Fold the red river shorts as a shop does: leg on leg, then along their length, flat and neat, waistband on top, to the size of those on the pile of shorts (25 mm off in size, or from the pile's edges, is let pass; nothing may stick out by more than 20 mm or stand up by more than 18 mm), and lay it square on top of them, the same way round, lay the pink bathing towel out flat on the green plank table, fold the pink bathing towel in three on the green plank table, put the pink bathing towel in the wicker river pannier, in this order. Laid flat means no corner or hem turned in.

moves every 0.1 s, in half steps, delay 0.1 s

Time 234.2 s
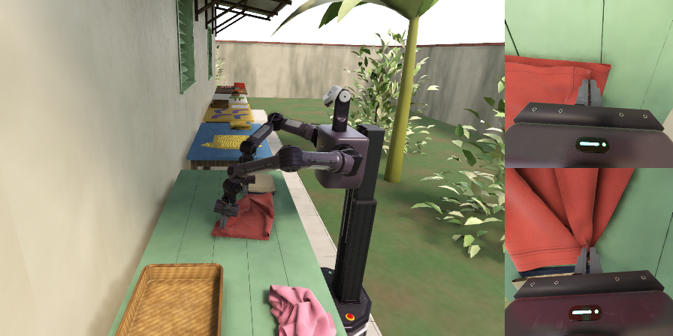C520 R497699675500600500400500502004e541598725 L470697578479598499402479506003e542596543

L503500499501500498507
L503502499501500498524
L500504500501500498500
L500504500501500496533
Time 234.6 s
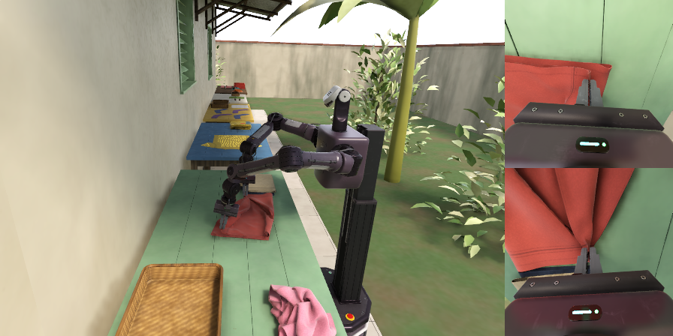C520 R497700675500600500400500502004e541598725 L470698578480598499402480506007e542597543

L500504500499500496500
hold
L503500499
hold
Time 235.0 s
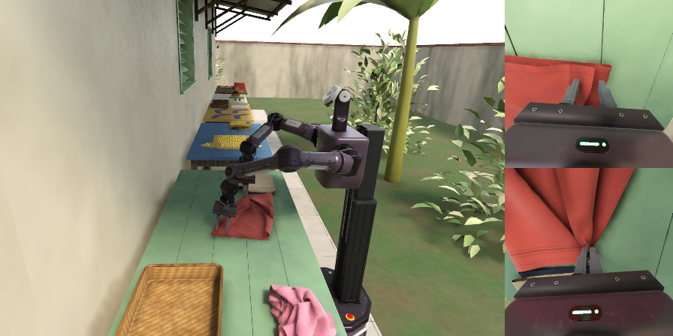C520 R497700675500600500400500502004e541598725 L469699578483598499402483506036e541598545

hold
hold
R502500501 L502494501501500498500
L504488499502500494503
L507482498501500492500
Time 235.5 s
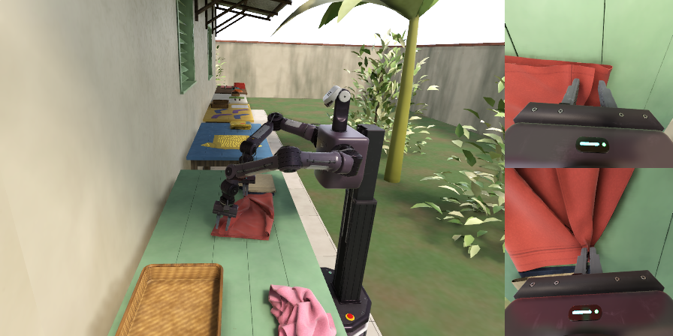C520 R497700675500600500400500502004e541598725 L470699577483599499402483506036e541598545

L509478499499500489504
L511478497500500487500
L513482498500500487500
L518486497501500490500
